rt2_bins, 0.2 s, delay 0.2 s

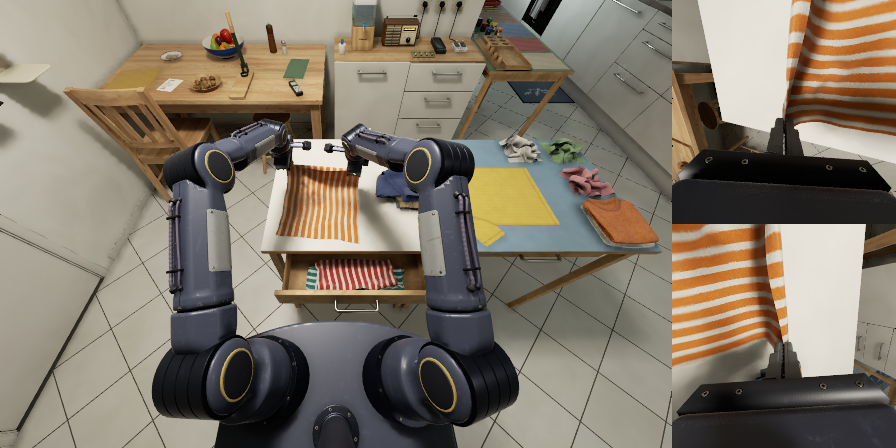R 718 -69 929, 43 -4 -90, 90 -10 43, 1. L 749 172 929, 42 -4 -90, -90 10 -43, 2. Base. Head 0 56. Camera 46 0 1571, 55 0 -83, 0 -100 0

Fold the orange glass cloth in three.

0 117 128 126 128 125 126 255 117 128 125 128 125 128 255 128 128 128 128 128
